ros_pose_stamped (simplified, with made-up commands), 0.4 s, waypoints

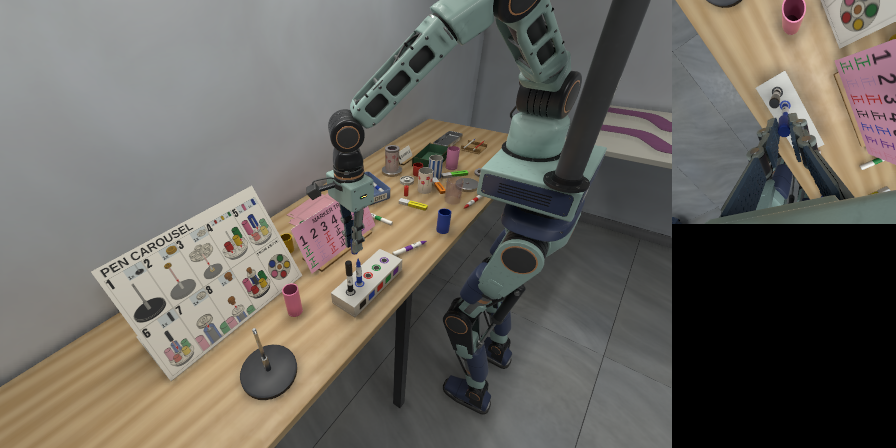R 264 477 956, 0 0 -100, 97 -26 0, 16. Base. Camera -157 963 1491, 56 -57 -60, -75 -65 -8
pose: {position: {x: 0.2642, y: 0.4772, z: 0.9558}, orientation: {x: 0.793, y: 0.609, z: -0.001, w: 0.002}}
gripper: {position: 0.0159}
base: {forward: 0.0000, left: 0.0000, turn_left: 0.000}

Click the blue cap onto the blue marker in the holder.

pose: {position: {x: 0.2623, y: 0.4731, z: 0.9515}, orientation: {x: 0.789, y: 0.615, z: 0.002, w: 0.001}}
gripper: {position: 0.0000}
